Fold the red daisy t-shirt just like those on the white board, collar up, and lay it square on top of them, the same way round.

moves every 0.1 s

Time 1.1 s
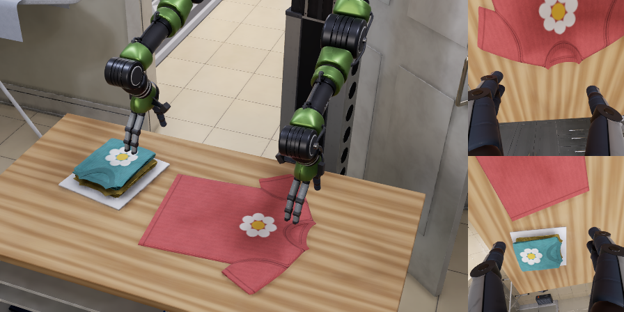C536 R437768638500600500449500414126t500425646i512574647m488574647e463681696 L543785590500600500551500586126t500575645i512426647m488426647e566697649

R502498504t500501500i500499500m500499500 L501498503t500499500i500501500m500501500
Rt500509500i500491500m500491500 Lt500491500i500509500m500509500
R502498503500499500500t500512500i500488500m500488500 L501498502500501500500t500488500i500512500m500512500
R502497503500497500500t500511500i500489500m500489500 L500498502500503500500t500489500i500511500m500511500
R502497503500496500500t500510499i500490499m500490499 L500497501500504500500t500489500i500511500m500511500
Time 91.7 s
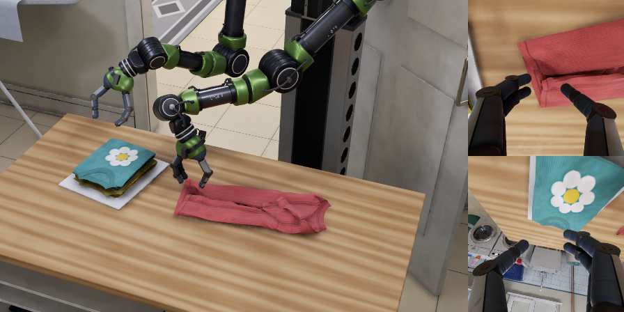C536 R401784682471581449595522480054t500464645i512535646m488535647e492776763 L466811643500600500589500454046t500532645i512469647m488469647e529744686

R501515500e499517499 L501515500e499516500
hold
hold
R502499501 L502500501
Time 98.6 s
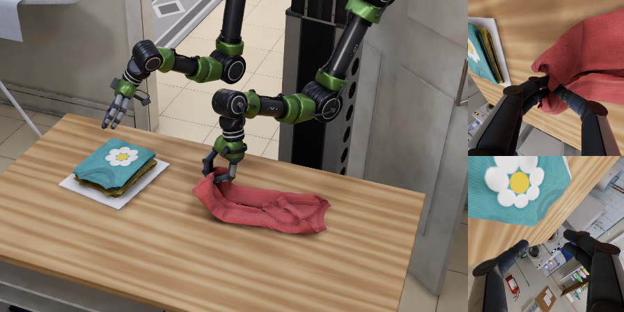C536 R402788683460560431539443428054t500464645i512535646m488535647e489780761 L481802639451587505575545452001t500518643i512500645m488499645e563772692

R501500501495505496500 L517488497501501511500
R501499500497503498500 L512492498
hold
hold
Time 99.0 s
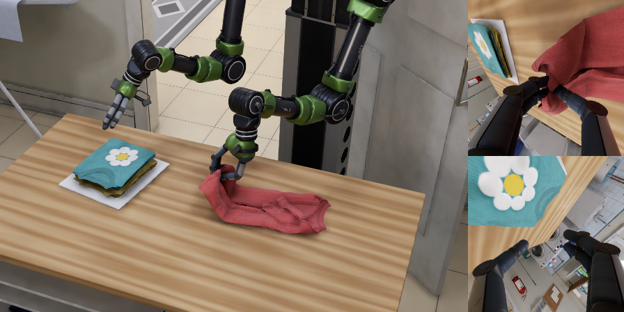C536 R402788682459558430533438429054t500464645i512535646m488535647e489780762 L485799638443582506570552452001t500517643i512500645m488499645e568774694

Li500522486
hold
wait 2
R502499500499500499500 L503498500500500502500
R503499500498501498500 L505497500501500503500
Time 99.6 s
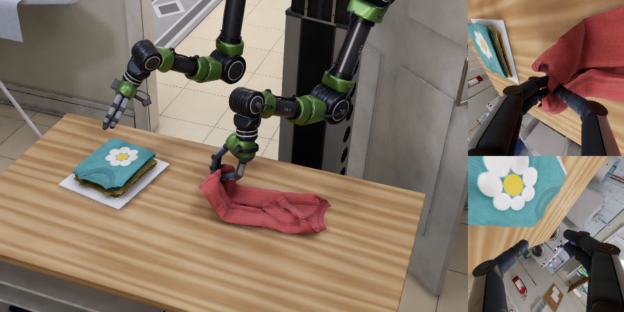C536 R402788682459558430533438429054t500464645i512535646m488535647e489780762 L485799638443582506570553452001t500517643i512500645m488499645e568775694

R504500498495503496500 L510494499501501506500
R506500497492505495500 L516492497502501509500
R508500495489507492500 L523489495502501511500
R510500494487508490500 L528486494502501513500
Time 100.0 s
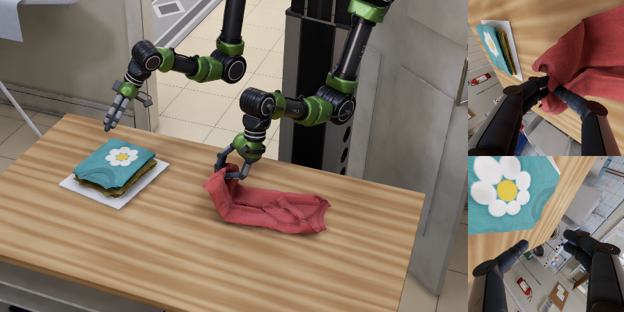C536 R403788681459555427526431433054t500464645i512535646m488535647e490780762 L489797637436576508565559453001t500517643i512500645m488499646e573776695

R512500492485509488500 L533485494502501512500
R512500492484510487500 L536486493502500510500
R512500491484511486500 L537487493502500508500
R512500491485511485500 L538489492502500507500
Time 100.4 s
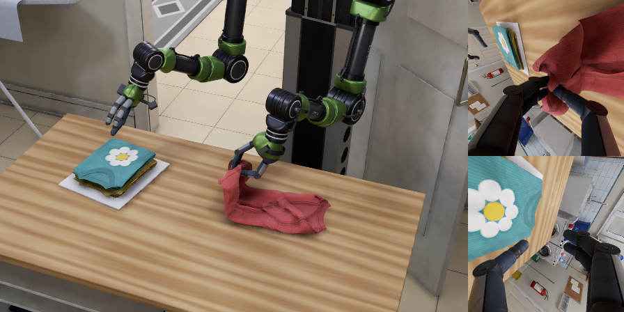C536 R407788678458548423507417444054t500464645i512535646m488535647e491780764 L500792635427568510557568454000t500517643i512500645m488499645e581778698

R512501491485511484500 L539491492502499507500
R512501491486511484500 L539492492502499507500
R512500491486511483500 L539495493
R512500491487510483500 L538496493502499502500
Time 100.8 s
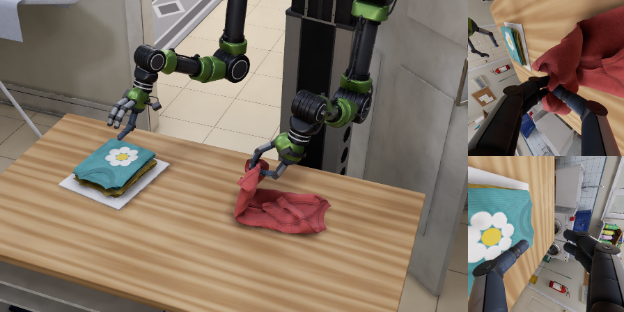C536 R410789675456544421485410459054t500464645i512535646m488535647e492780765 L513789632422562510552573456000t500517643i512500645m488499645e587779701

R512500491487510482500 L538499493
R512500491488510482500 L537500492502499499500
R512500491489510481500 L536503493502499499500
R512500491490510481500 L535505493502499499500
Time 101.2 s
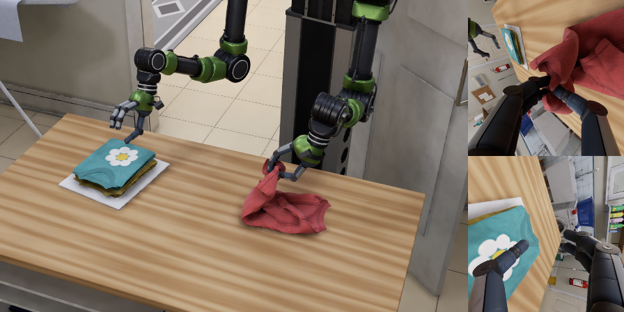C536 R414789672455542421462411474054t500464645i512535646m488535647e493780765 L525789630422562511552574458000t500517643i512500645m488499645e589780703

R512500491490510481500 L533508494502499499500
R512500491491509480500 L532509494503498499500
R511500491491509480500 L530511494503498499500
R511499491492509480500 L528513494504498498500
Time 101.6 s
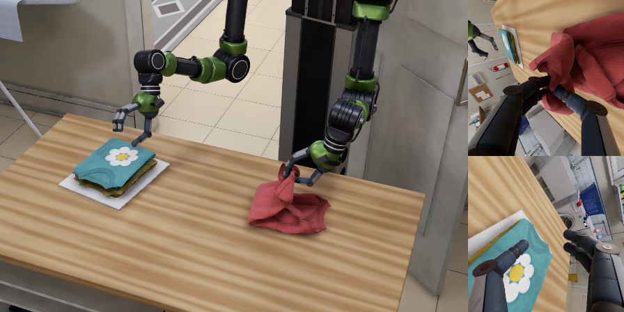C536 R418789669456544422440421489054t500464645i512535646m488535647e492780764 L536792628422562511554575461000t500517643i512500645m488499645e591780704

R511499491493508480500 L525515495504498498500
R510499492494508480500 L522515496504498498500
R509500493495506483500 L517514497504498498500
R507500494496505486500 L513512498503498498500
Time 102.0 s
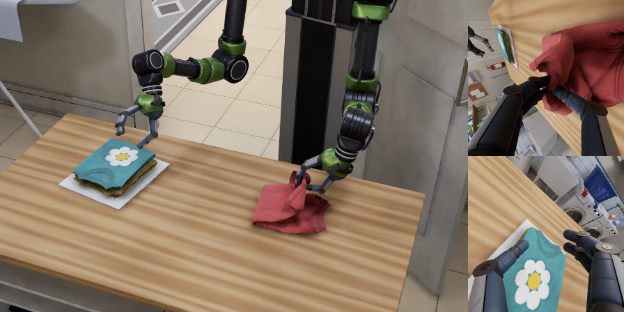C536 R421789666459548422423436500054t500464645i512535646m488535647e491780763 L544797626423563513556576466000t500517643i512500645m488499645e592780704

R505499496497503490500 L509508499
R504499498498502493500 L506505499501499499500
L503503500
L502501500501500500500
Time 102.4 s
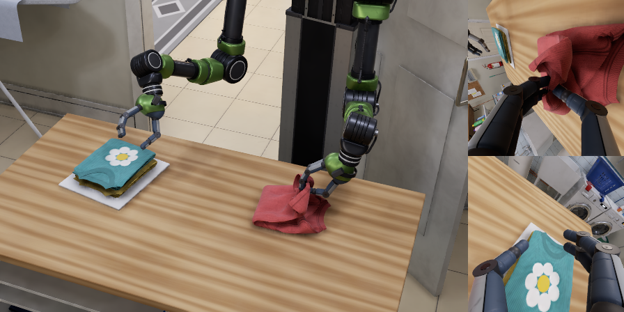C536 R423789664462550422417444504054t500464645i512535646m488535647e490780763 L546800625424563513557576468000t500517643i512500645m488499645e592780704

L501500501
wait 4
R500499501 L500499501
hold
hold
R500500501 L500500501501500502500
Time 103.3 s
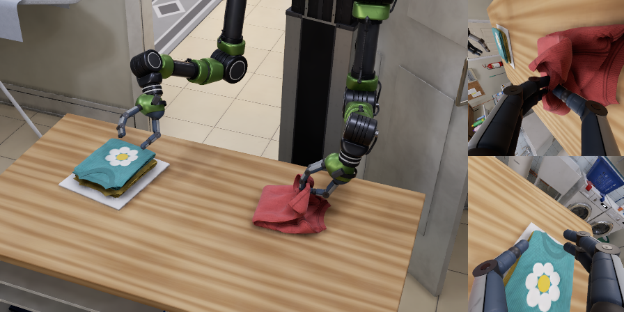C536 R423789664462550422417444504054t500464645i512535646m488535647e490780763 L546800625424563514557576469000t500517643i512500645m488499645e592780704

L500501501502500504500
L501503500504499508500
L502505500506499512500
L503507500507499515500
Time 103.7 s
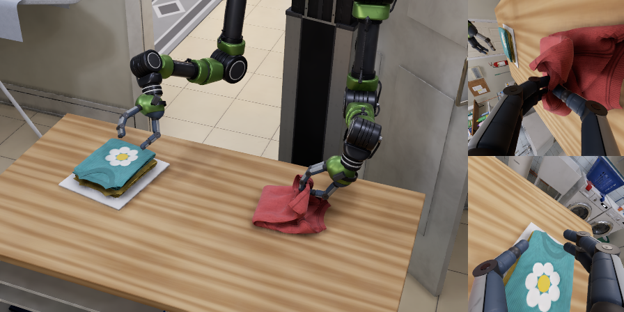C536 R423789664462550422417444504054t500464645i512535646m488535647e490780763 L546801625419557515551581472000t500517643i512500645m488499645e593780704

L503508500508499516500
L503509500509499516500
L502509500509499516500
L501509500508499516500
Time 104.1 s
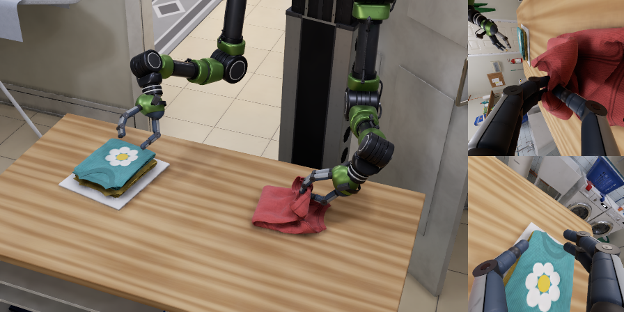C536 R423789664462550422417444504054t500464645i512535646m488535647e490780763 L546803625410539519535592481000t500516642i512500646m488500645e594780703

L501509500507499516500
L500510500507499516500
L500511500507499515500
L499511501507500515500
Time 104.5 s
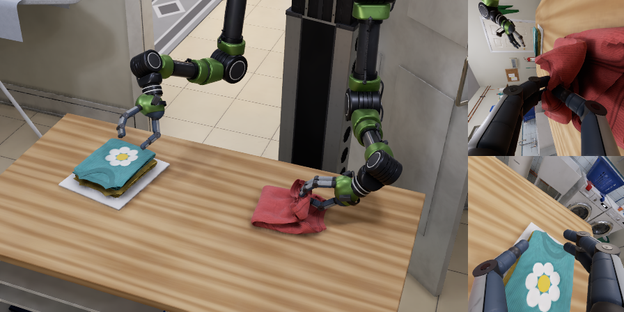C536 R423789664462550422417444504054t500464645i512535646m488535647e490780763 L546806625404520521518598489000t500515642i512500646m488500645e595780702

L499511501506500514500
L499509501505500511500t500475487
L499506501503500508500
L500503501
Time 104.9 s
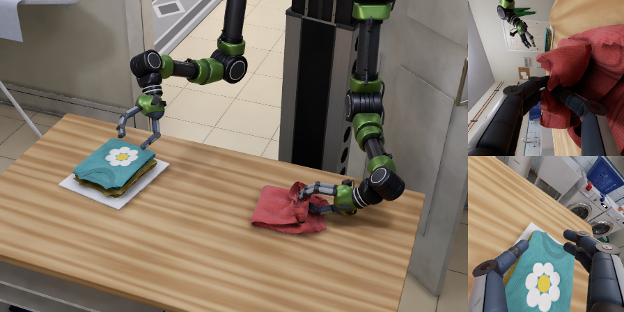C536 R423789664462550422417444504054t500464645i512535646m488535647e490780763 L546809625403505522504600495000t500515642i512500646m488500645e595779700

hold
hold
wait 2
R501499500500500499500
R503499499
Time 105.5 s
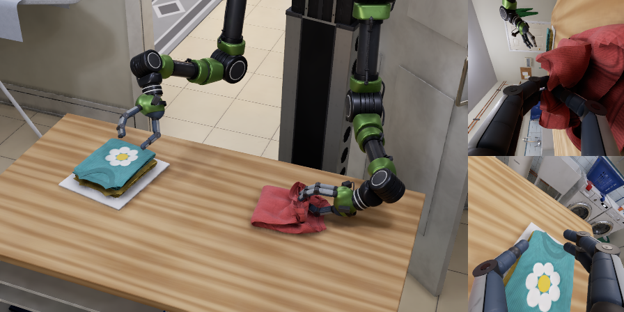C536 R423789664462551423417444504054t500464645i512535646m488535647e490780763 L546810625402503522502600495000t500515642i512500646m488500645e595779699

R506499498499500497500
R510500497499500496500
R514500495499499495500
R517500493498499493500
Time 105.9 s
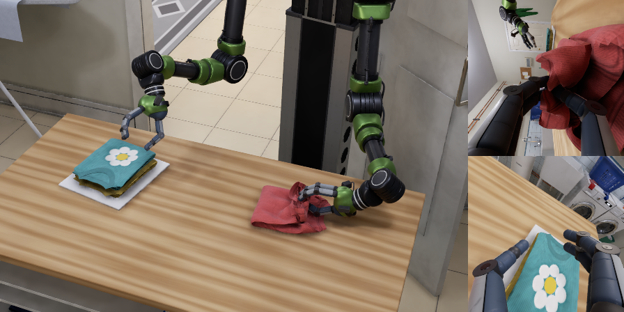C536 R426790663465552422415448505054t500464645i512535646m488535647e491780763 L546810625402503522502600495000t500515642i512500646m488500645e595779699

R521500491498499491500
R524501489498498489500
R528502488499498488500
R529503487499497487500
